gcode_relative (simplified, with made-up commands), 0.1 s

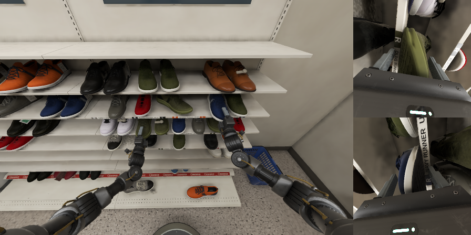R 700 -287 1046, 99 3 10, 10 0 -100, 79. L 683 238 890, 100 2 5, -5 0 100, 85. Base. Head 0 42. Camera 134 0 1529, 74 0 -67, 0 -100 0

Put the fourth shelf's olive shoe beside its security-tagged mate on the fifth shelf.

T1 G91 G1 X0.7 Y0.0 Z0.0 A0.0 B0.0 C0.0 S110.0
T2 G91 G1 X0.0 Y0.0 Z0.0 A0.0 B0.0 C0.0 S109.6
